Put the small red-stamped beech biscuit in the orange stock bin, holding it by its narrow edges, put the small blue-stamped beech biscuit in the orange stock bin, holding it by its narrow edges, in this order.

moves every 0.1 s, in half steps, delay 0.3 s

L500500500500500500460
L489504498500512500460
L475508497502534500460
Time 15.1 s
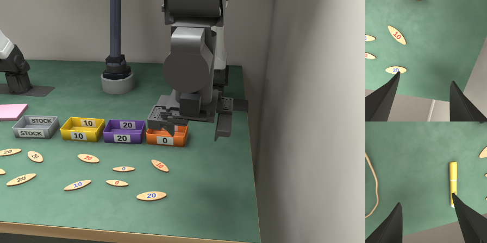C531 R360584401501600502598500482075 L506585374500600503598500482075

L456514495502556500481
L439520493502572500500
L429526493502580500500
L427532494502586500500
L425536496500586500500
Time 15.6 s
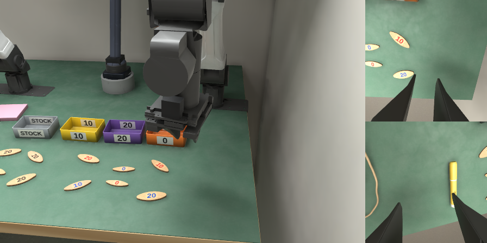C531 R360584401501600502598500482075 L500587374501600504590501456031

L425536496500586500500
L424538498502586500500
L427542502504588499500
L427546504504588499500
L431548503504586499500
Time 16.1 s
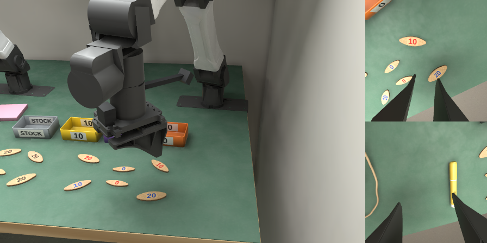C531 R360584401501600502598500482075 L484594373503600503546501411031

L437544502504580499500
L447536501502570500500
L464524502502550500500
L480516502502528498500
hold
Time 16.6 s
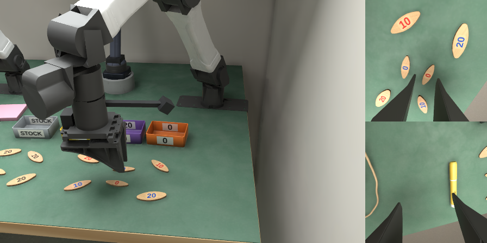C531 R360584401501600502598500482075 L470602373505600502487503401031

hold
L500508498
L504522491498504498500
L507538486497504497500
L508546488
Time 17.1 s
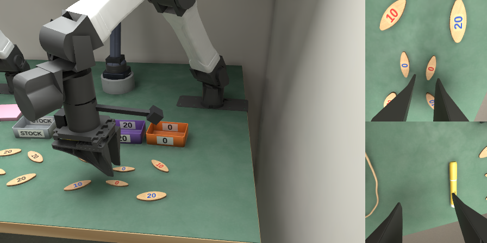C531 R360584401501600502598500482075 L467604373505600503476504403031

L507544492
L505530497
hold
hold
L505510497500500498481
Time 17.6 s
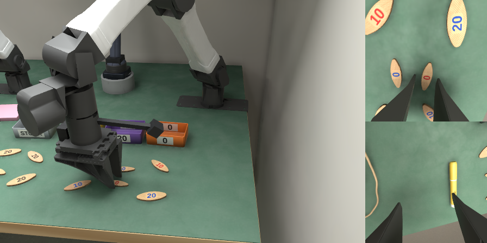C531 R360584401501600502598500482075 L468611372506600501474503404031

hold
hold
L503510497500500498496
hold
L505510497500500498496
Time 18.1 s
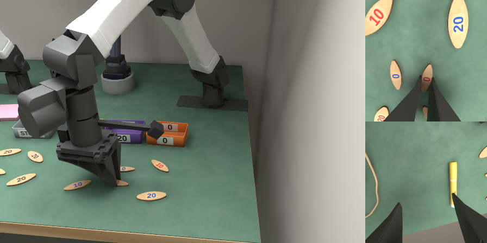C531 R360584401501600502598500482075 L468611372507600501474503404014

L503504497
L502480500500500500500
L505454505498500502500
L516434525500498502500
L531430547502496502500
L549442575506494501500
L563460599508494500500
L573478617510496498500
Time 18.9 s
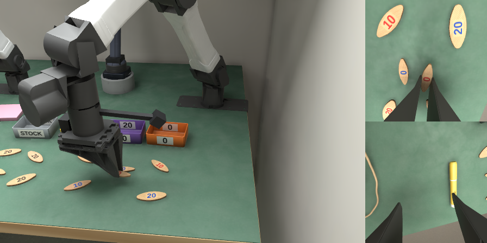C531 R360584401501600502598500482075 L470604375507600502474504403014

L577490626510496498500
L578500622510496498500
L576504612508494498500
L564512596508496498500
L550518579508496498500
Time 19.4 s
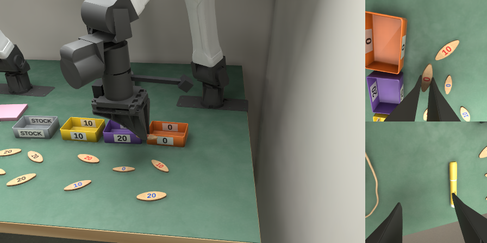C531 R360584401501600502598500482075 L485598398507599508478510403014

L531518548
L516510525
hold
hold
L504512501502500500500
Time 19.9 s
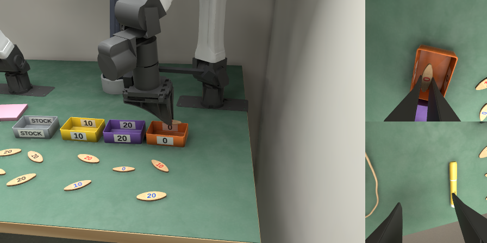C531 R360584401501600502598500482075 L495600413508599513480514403014

L508524498505500497500
L508538498
L504548499
L502546502
L502536500
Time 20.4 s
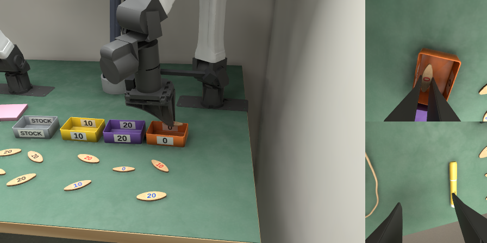C531 R360584401501600502598500482075 L496602413510599514480516403014

L502522500
hold
hold
hold
L502504502502500500510
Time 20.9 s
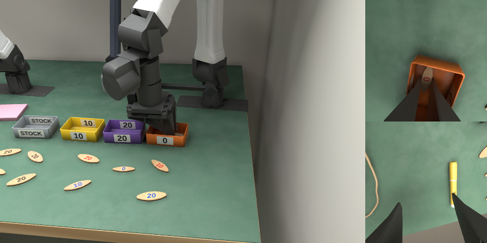C531 R360584401501600502598500482075 L496610412510598515481516403014

L502504502502500500504
L500506500
hold
L499492496500500502500
L497470488498500502500
L492448481495498503500
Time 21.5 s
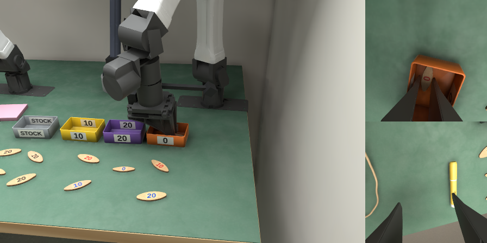C531 R360584401501600502598500482075 L496609413510598515481517403018

L487434476493496504500
L476440466492494502500
L463456453494492499500
L443476435491490498513
L427492420489488498500
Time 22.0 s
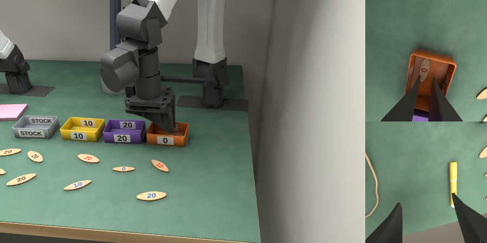C531 R360584401501600502598500482075 L496603410509599514481515403018

L413510411487488499500
L410530405486488501500
L415540412488490501500
L430540425490490500500
L451530445492492500500
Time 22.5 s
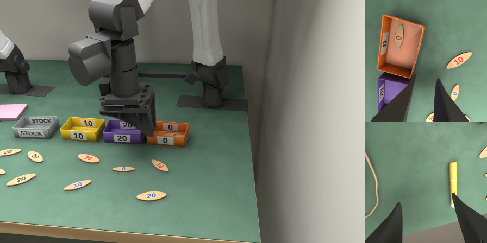C531 R360584401501600502598500482075 L481598394508599506489507401031

L473518469
hold
hold
hold
L498518498500500500500
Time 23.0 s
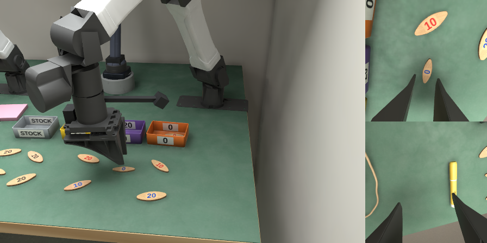C531 R360584401501600502598500482075 L470604382508600501495501400031

L502536500
L502546502
L503544505502502500500
L501530504
hold
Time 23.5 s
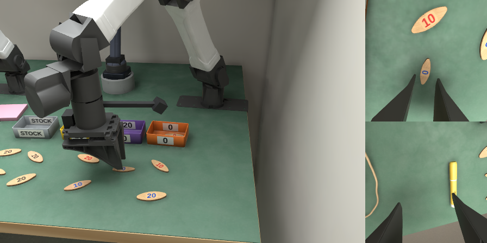C531 R360584401501600502598500482075 L470608382507600501495501400031

hold
L502512502502500500481
hold
L500512502
hold
L500496498498502500496
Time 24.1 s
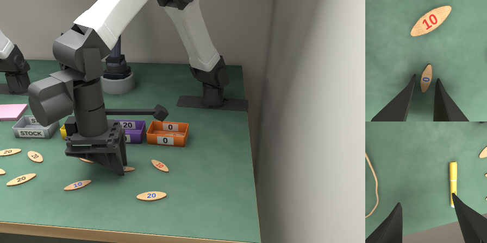C531 R360584401501600502598500482075 L470611382507600502495502400020

L498468500496504501496
L508444510494506501500
L522428528492510502500
L540430551491512504500
L559446575491514504500
L573468592492514502500
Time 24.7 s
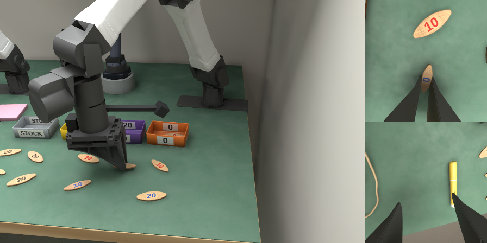C531 R360584401501600502598500482075 L471607383508600501494502400014

L581488597492516500500
L575504588494514499500
L561514575494512499500
L542516552496508501500
L525510529
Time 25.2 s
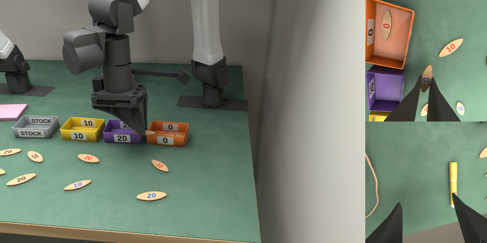C531 R360584401501600502598500482075 L484597400504600493483493402014

hold
L503502503
hold
L502512502498502498500
L504534501499500496500
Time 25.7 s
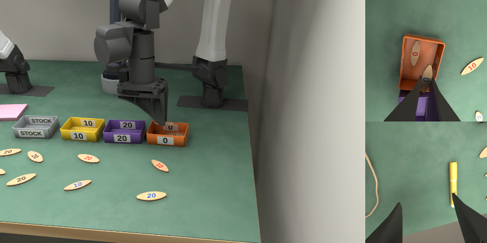C531 R360584401501600502598500482075 L491599408504599491479492403014

L506548501
L504552499
L502544500500500498500
L504532499
L506522499
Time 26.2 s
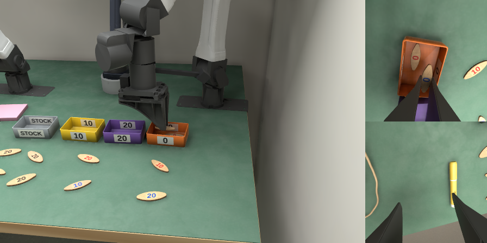C531 R360584401501600502598500482075 L491604408505599490479492403014

hold
hold
hold
L502504500500500498510
L502504500500500498504
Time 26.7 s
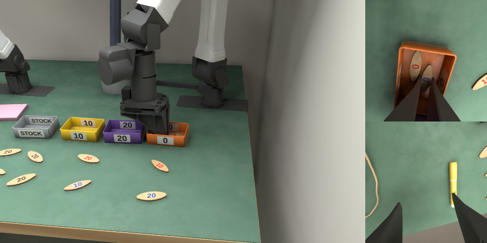C531 R360584401501600502598500482075 L491610408505599490478491403014

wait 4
L503500503
L503480505500500500500
L503456505
L501426506498500502500
L501406504
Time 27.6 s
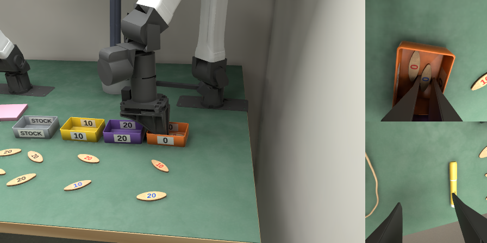C531 R360584401501600502598500482075 L491610408505599490478491403018

L509396502
L516398500500500500540
L520410500500500500540
L520428498500500500540
L514454499500500500523
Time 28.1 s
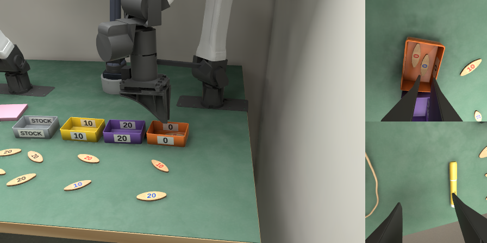C531 R360584401501600502598500482075 L493593409505599489478490403019

hold
L502490500
hold
hold
hold
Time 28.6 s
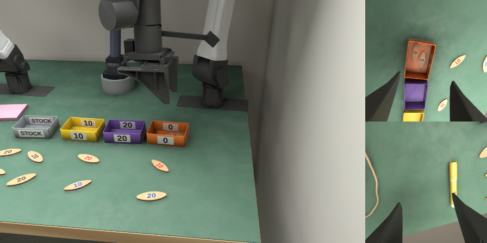C531 R360584401501600502598500482075 L496583409505599489478491403075

hold
hold
hold
hold
hold
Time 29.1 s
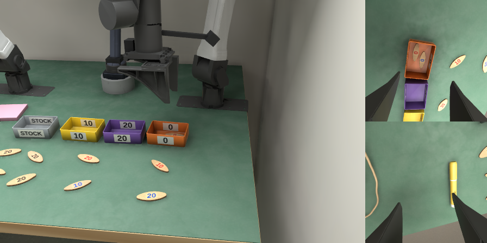C531 R360584401501600502598500482075 L496582409506599490478491403075

hold
hold
hold
